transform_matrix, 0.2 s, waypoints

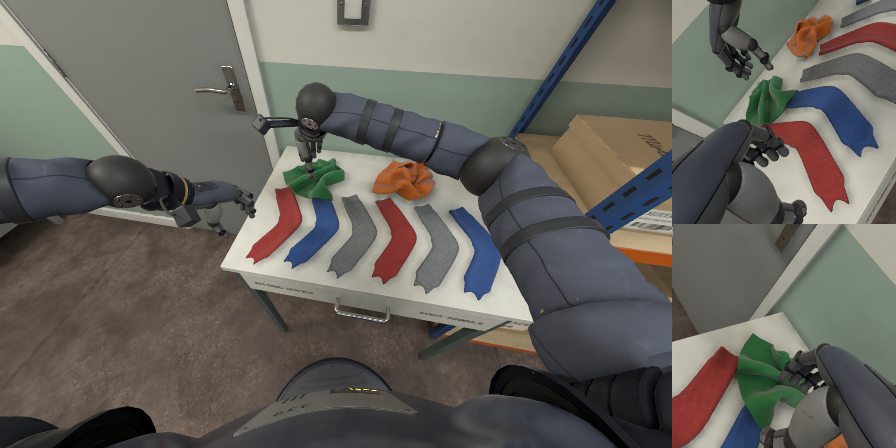R 630 27 969, 0 -1 -100, 98 20 -1, 58, tips 15 11 124, 21 83 125, 4 85 125, -12 83 122, -27 84 110. L 465 193 942, 1 -1 -100, -77 64 -2, 55, tips 15 -14 125, 21 -83 126, 4 -87 125, -12 -86 122, -27 -87 109. Base. Head -5 52. Camera 125 -6 1348, 61 -5 -79, -9 -100 0
right matrix: -0.202 0.979 -0.005 0.630 0.979 0.202 -0.006 0.027 -0.005 -0.006 -1.000 0.969; gripper: 0.058; thumb: 0.015 0.011 0.124; index: 0.021 0.083 0.125; middle: 0.004 0.085 0.125; ring: -0.012 0.083 0.122; little: -0.027 0.084 0.110
left matrix: -0.638 -0.770 0.012 0.465 -0.770 0.638 -0.011 0.193 0.000 -0.016 -1.000 0.942; gripper: 0.055; thumb: 0.015 -0.014 0.125; index: 0.021 -0.083 0.126; middle: 0.004 -0.087 0.125; ring: -0.012 -0.086 0.122; little: -0.027 -0.087 0.109
base: 0.000 0.000 0.000
head: -0.088 0.907

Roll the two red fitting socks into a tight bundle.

right matrix: -0.202 0.979 -0.001 0.637 0.979 0.202 -0.004 0.053 -0.004 -0.002 -1.000 0.952; gripper: 0.047; thumb: 0.015 0.020 0.124; index: 0.021 0.077 0.125; middle: 0.004 0.082 0.125; ring: -0.012 0.082 0.122
left matrix: -0.632 -0.775 0.015 0.464 -0.775 0.631 -0.019 0.190 0.005 -0.023 -1.000 0.923; gripper: 0.061; thumb: 0.015 -0.009 0.125; index: 0.021 -0.085 0.126; middle: 0.004 -0.085 0.125; ring: -0.012 -0.085 0.122; little: -0.027 -0.087 0.110
head: -0.086 0.907
